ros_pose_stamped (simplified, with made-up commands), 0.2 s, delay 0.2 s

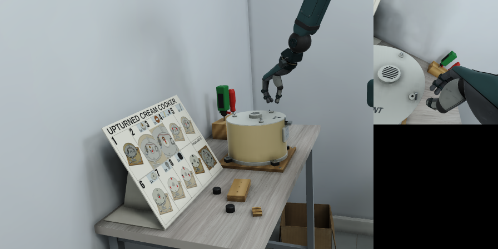R 150 -481 196, 0 0 -100, 15 -99 0, 18, tips 15 30 124, 24 64 125, 6 64 125. Base. Camera 1092 635 499, -44 -86 -25, -87 48 -10
pose: {position: {x: 0.1496, y: -0.4813, z: 0.1961}, orientation: {x: -0.997, y: -0.077, z: 0.001, w: 0.001}}
gripper: {position: 0.0182}
thumb: {thumb_x: 0.0154, thumb_y: 0.0304, thumb_z: 0.1241}
index: {index_x: 0.0239, index_y: 0.0635, index_z: 0.1252}
middle: {middle_x: 0.0063, middle_y: 0.0637, middle_z: 0.1250}
base: {forward: 0.0000, left: 0.0000, turn_left: 0.000}

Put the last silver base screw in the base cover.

pose: {position: {x: 0.1329, y: -0.4957, z: 0.1989}, orientation: {x: -0.998, y: -0.060, z: 0.000, w: 0.001}}
gripper: {position: 0.0184}
thumb: {thumb_x: 0.0153, thumb_y: 0.0302, thumb_z: 0.1246}
index: {index_x: 0.0238, index_y: 0.0631, index_z: 0.1252}
middle: {middle_x: 0.0062, middle_y: 0.0630, middle_z: 0.1258}
